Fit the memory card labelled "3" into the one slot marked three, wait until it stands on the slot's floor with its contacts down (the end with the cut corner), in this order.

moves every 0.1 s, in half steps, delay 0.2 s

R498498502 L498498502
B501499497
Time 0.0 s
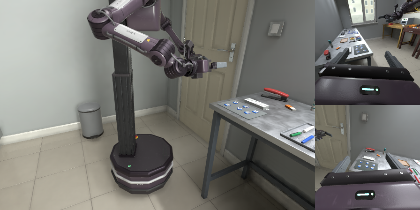C524 R562535447581507559559476423110e446495447 L577553570519507402403517482110e516490670

B504497491
B507493482
B511490472
B515486463
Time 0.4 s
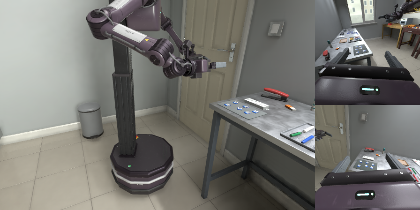C524 R561535444582507556556476421110e445495446 L578553566517507402403517485110e521490668

B518483456
B520481449
B522478442
B525475435
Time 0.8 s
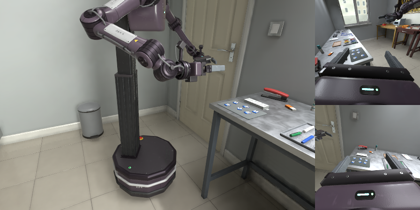C524 R553535425589507545545476414110e438495443 L587553544503507400401517498110e543490653

B527473430
B528472426
L498500498 B529471423
B529470421
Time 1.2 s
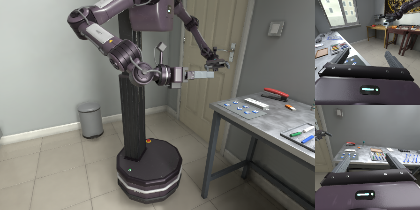C524 R538535402596507528529476407110e430495441 L593553513485507401403517516110e566490632

B530469421
B530469421
B529470422
B529471423
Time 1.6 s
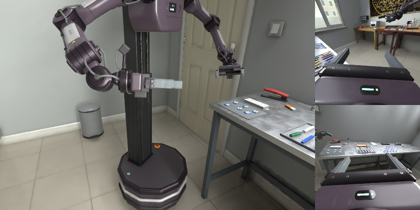C524 R513535376600507504506476403110e417495440 L593553470462507408410517539110e595490593

B528473427
B526474432
B524476437
B522478443
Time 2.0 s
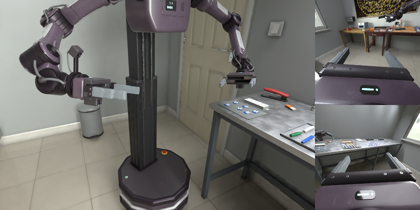C524 R479536356597507478481476405110e402495444 L581554427439507421423517561110e616490539

B519481450
B516484458
B513488466
B510491474
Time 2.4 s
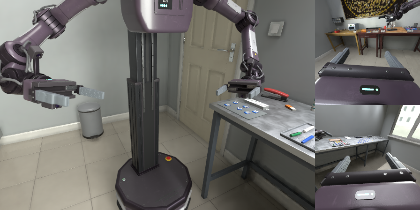C524 R456536349593507463466476409110e394495447 L568553402428507431433517572110e620490507

B507494483
hold
hold
hold
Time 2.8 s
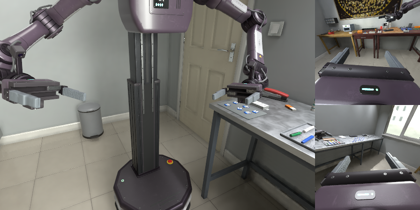C524 R448536347591507458461476411110e391495449 L562553394424507436437517576110e621490496

hold
hold
hold
L507498509504496502500
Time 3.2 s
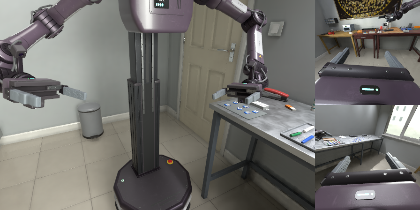C524 R449535347591507458461476411110e391495449 L563553395424507435437517576110e621490497

L516496518509492505496
L525496529515488508500
L530498534519484508491
L536498538521482510500
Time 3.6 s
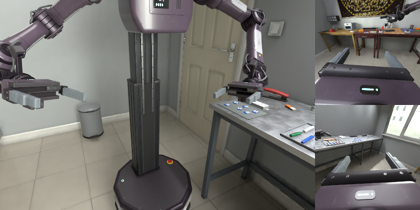C524 R449535347591507458461476411110e391495449 L566553398427509432432510573110e621488501

L540498541523480513492
L540498541525478513500
L538500541527478513496
L538500541525478513500
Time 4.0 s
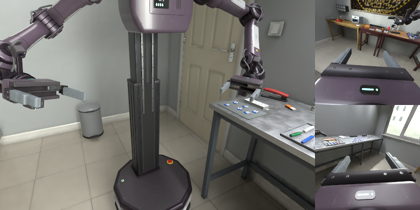C524 R449535347591507458461476411110e391495448 L574553406438516424422491562097e621481511

L538502541525478513495
L538504539525480513500
L536504538525480513496
L534504538525478513500
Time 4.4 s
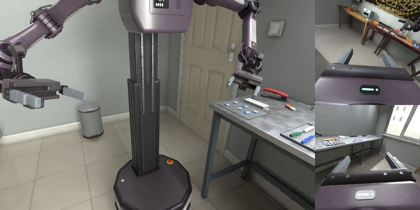C524 R449535347591507458461476411110e391495448 L583553415449526418415472544088e621472518

L534506536525478513495
L534508536527480513500
L532506536527480513496
L532508536525478511500
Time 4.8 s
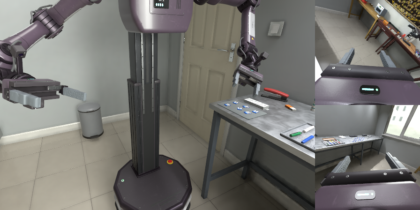C524 R449535347591507458461476411110e391495448 L590555422458536417413458526079e621466522

L530510536525478511496
L528510535525480513500
L528510535525480513495
L528512535525478511500
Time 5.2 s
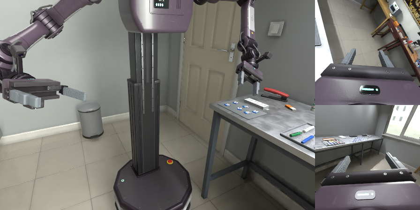C524 R449535347591507458461476411110e391495448 L597557430468551420416446499071e619456526

L528512533527478511496
L526512533527480513500
L526512533525480513495
L525514531525478513500
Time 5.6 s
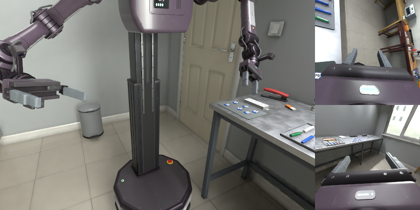C524 R449535347591507458461476411110e391495448 L603559437475562426423441477062e618451528

L525516531525478511496
L523516531525480511500
L523516531527480513496
L521516531527478513500
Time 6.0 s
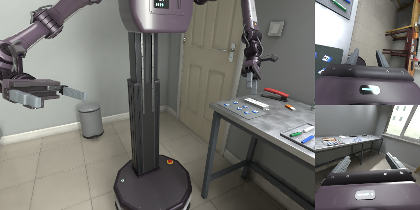C524 R449535347591507458461476411110e391495448 L609563444480573435434441454053e616448529

L519516530525478511495
L519518528525480511500
L517520528527480513496
L517520526527478513500
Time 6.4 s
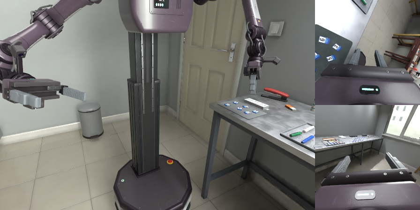C524 R449535347591507458461476411110e391495448 L613567450482583447449446433044e616447529

L517520526525478513495
L515520526525480513500
L513520526527480513496
L513520524527478511500
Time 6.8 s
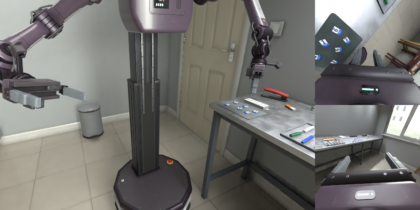C524 R449535347591507458461476411110e391495448 L618572456480591463469458415035e618450528

L511522523525478511500
L510522521525480513500
L510522521527480513500
L510524521527478513500
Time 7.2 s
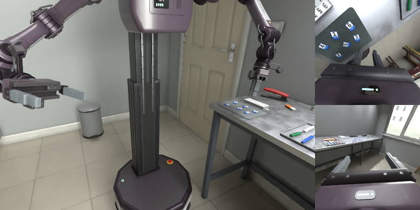C524 R449535347591507458461476411110e391495448 L620577461476594476486472405031e619454526

L510524521525480511500
L506520517521482510500
L505516513519484508500
L503512510513490506500
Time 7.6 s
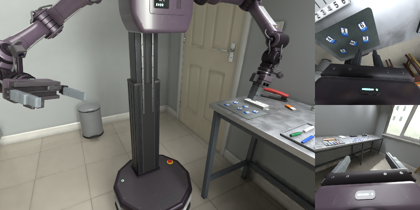C524 R449535347591507458461476411110e391495448 L623582465469595491505492400031e621465521

L501508506510494503500
L500504504
hold
L500498502500500500500
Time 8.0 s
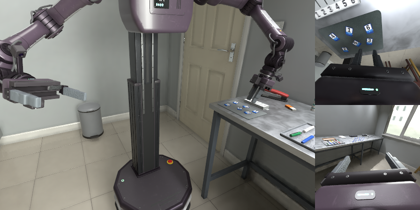C524 R449535347591507458461476411110e391495448 L623584466466594496511500401031e622468518

hold
L498500500500500502500
L498504500499500510500
L498510498498500520500
L496518496497498530500e505542460
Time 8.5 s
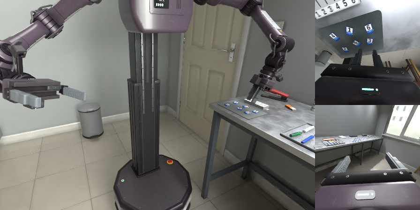C524 R449535347591507458461476411110e391495448 L623585466463593496511500401031e622470517

L496526496496498534500
L496530496496498534500
L494534499496498534500e494564411
L492532501497498528500e493560399
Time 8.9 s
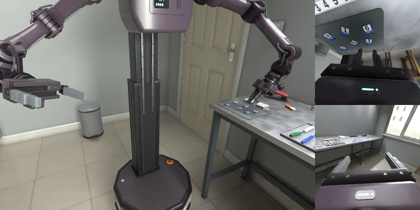C524 R449535347591507458461476411110e391495448 L623590465442581493512500401031e623482506

L500522500498500518500e483552403
L504512498499500508500e486530432
L504506498e493510469
L500502504500500500500e499500492
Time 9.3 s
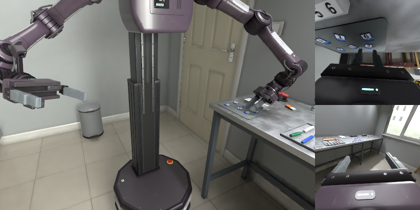C524 R449535347591507458461476411110e391495449 L622596465430571491513500401031e621491490

L498502504e502498498
Le502498500
L500500502
hold
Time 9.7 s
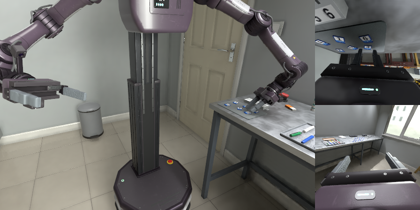C524 R449535347591507458461476411110e391495449 L622596465430571491513500401031e620492486

hold
hold
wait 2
L498498504
hold
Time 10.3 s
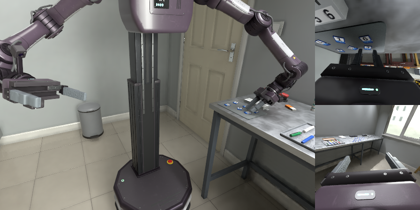C524 R449535347591507458461476411110e391495449 L623596465430571491513500401031e620492486

L498498504
hold
hold
hold
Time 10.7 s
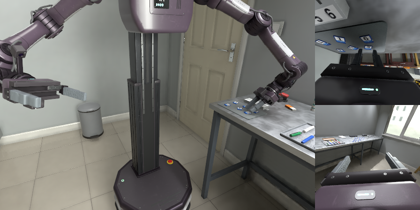C524 R449535347591507458461476411110e391495449 L622596465430571491513500401031e620492487

L498504500
L500508500
L500508500500502500500e498502486
L500506500
L500506502
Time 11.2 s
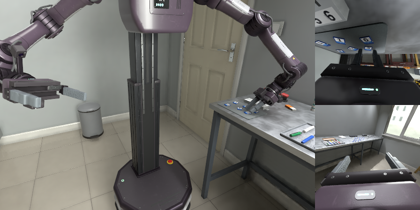C524 R449535347591507458461476411110e391495449 L623598465430571491513500401031e620492485

hold
hold
L498500500500500500469
hold
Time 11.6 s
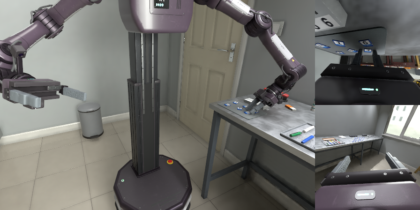C524 R449535347591507458461476411110e391495449 L623599465430571492512500401031e619493484

hold
hold
hold
hold
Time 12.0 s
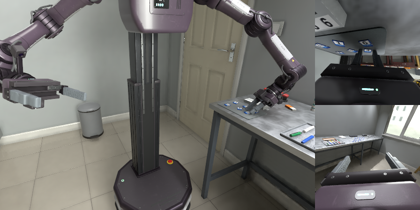C524 R449535347591507458461476411110e391495449 L623599465430571492512500401027e619493483

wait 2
L500488504
L501476506498500498500
L503472508493506489500
L505470511488514481500
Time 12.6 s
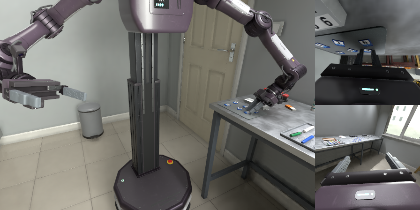C524 R449535347591507458461476411110e391495449 L623597465430571492512500401023e621491487

L509468511487516476500
L511470511485516474500
L513474514485518474500
L514476516485518474500
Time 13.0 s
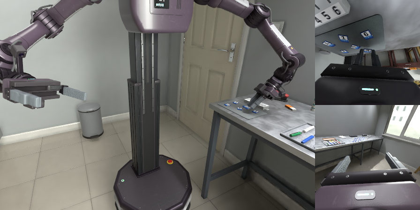C524 R449535347591507458461476411110e391495449 L624592467439578492503492400023e624481501

L516480518485516474500
L518482522485516474500
L519482524485518474500
L519484524485518474500
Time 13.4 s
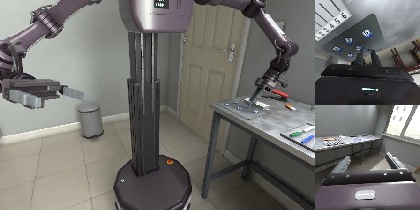C524 R449535347591507458461476411110e391495448 L628586471457589489485481403023e622467517

L519486526485516474500
L521488529485516474500
L521490529485518474500
L521492527485518474500
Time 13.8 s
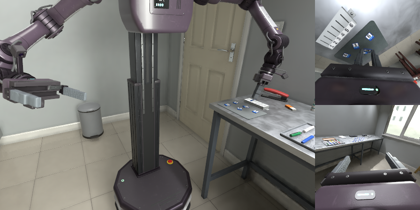C524 R449535347591507458461476411110e391495448 L633583476473595484468475409023e619458526

L521494529485516474500
L523494529485516474500
L521496531485518474500e483478522
L519498528485518474500
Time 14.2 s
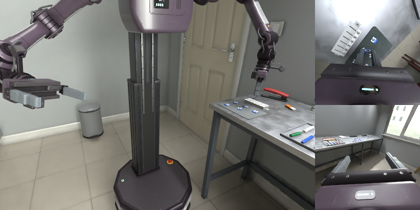C524 R449535347591507458461476411110e391495448 L638582482490596476451474417023e616450531

L519500526485516472500
L517502528485516474500
L517502526485516474500
L515504524485516472500
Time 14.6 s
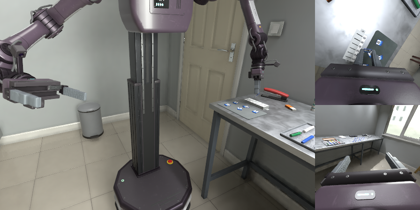C524 R449535347591507458461476411110e391495448 L642582487503594467437476426023e614448533

L514506522485518472500
L512508519485518474500
L508510517485516474500
L506510515485516474500
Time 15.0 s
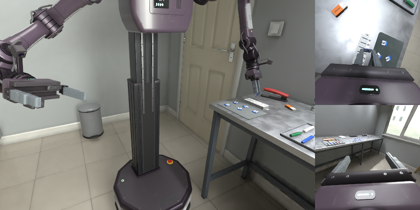C524 R449535347591507458461476411110e391495448 L646583493518587454422484439023e615450532

L505510513485518474500
L503510510485518474500
L499508506488512479500
L498506502491508487500
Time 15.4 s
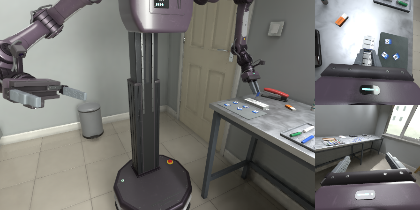C524 R449535347591507458461476411110e391495448 L647585496527577442412494452023e618460528

L498506500495504493500
L498508500
hold
L498502500
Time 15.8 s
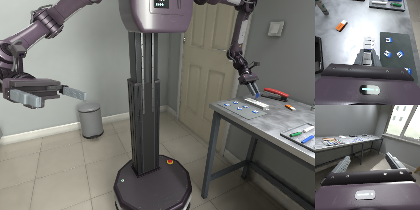C524 R449535347591507458461476411110e391495448 L647587497530571436410500457023e619466525

hold
hold
hold
hold
